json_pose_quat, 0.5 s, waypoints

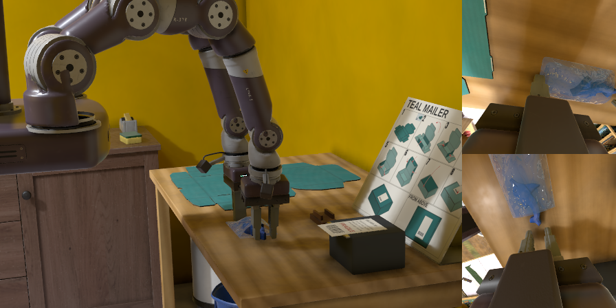R 484 -51 806, 0 14 -99, 100 -7 -1, 25. L 475 128 793, 0 0 -100, 2 -100 0, 0. Base. Camera 49 -1570 1322, 23 95 -21, 97 -24 -4
{"right": {"position": [0.484, -0.051, 0.806], "rotation": [0.051, -0.730, -0.680, -0.048], "gripper": 0.025}, "left": {"position": [0.475, 0.128, 0.793], "rotation": [0.002, 1.000, 0.010, 0.002], "gripper": 0.000}, "base": [0.000, 0.000, 0.000]}

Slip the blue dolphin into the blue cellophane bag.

{"right": {"position": [0.490, -0.053, 0.803], "rotation": [0.204, -0.659, -0.700, -0.183], "gripper": 0.010}, "left": {"position": [0.475, 0.129, 0.790], "rotation": [0.001, 1.000, 0.010, 0.002]}}
